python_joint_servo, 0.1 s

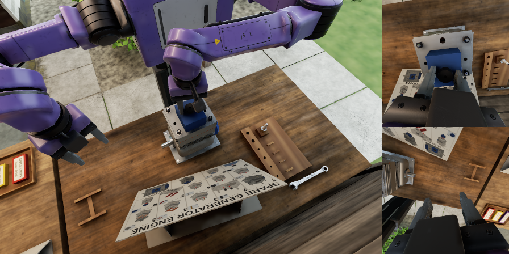R joints 149 87 51 120 -28 -134 58, 389 -383 1126, 0 0 -100, 42 -91 0, 60. L joints 97 3 94 99 -45 -114 -64, 352 -104 1066, 0 0 -100, 30 95 0, 41. Torso joints 800. Base. Camera 643 -215 1539, -43 16 -89, 42 91 -4
right.servo_j([2.592, 1.523, 0.893, 2.091, -0.489, -2.343, 1.020])
right.gripper.move(0.060)
left.servo_j([1.692, 0.050, 1.638, 1.720, -0.784, -1.990, -1.113])
left.gripper.move(0.041)
torso.move(0.800)
base.move(0.000, 0.000, 0.000)

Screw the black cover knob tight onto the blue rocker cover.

right.servo_j([2.598, 1.518, 0.897, 2.086, -0.474, -2.354, 1.028])
left.servo_j([1.836, 0.055, 1.535, 1.718, -0.734, -1.831, -0.599])
torso.move(0.797)
